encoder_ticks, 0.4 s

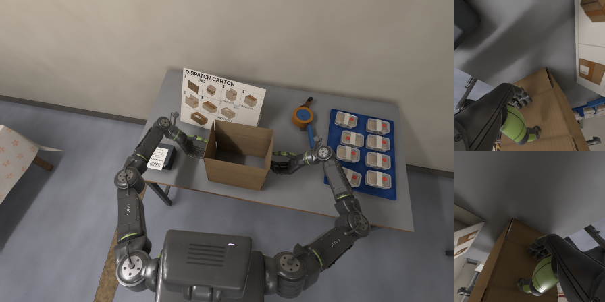R joints 56 58 -59 73 128 -79 111, 513 -249 948, 18 98 0, -25 5 -97, 54, tips 15 11 124, 21 80 126, 4 80 125, -12 80 122, -27 83 109. L joints 77 22 -87 40 138 -87 98, 571 64 948, -17 -98 0, 25 -5 97, 52, tips 15 -13 124, 21 -79 125, 4 -80 125, -12 -80 122, -27 -83 110. Torso joints 419. Base. Camera 54 -47 1977, 43 1 -90, 2 -100 0
2682,2708,1373,2883,3500,1154,3309,54,15,11,124,21,80,126,4,80,125,-12,80,122,-27,83,109,2923,2303,1061,2499,3617,1063,3160,52,15,-13,124,21,-79,125,4,-80,125,-12,-80,122,-27,-83,110,419,0,0,2048

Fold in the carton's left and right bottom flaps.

2614,2819,1441,2978,3503,1272,3127,96,15,-12,123,21,105,124,4,106,125,-12,105,122,-28,105,102,2926,2449,1084,2683,3595,1216,3020,96,15,12,123,21,-105,124,4,-105,125,-12,-106,122,-28,-105,103,419,0,0,2048
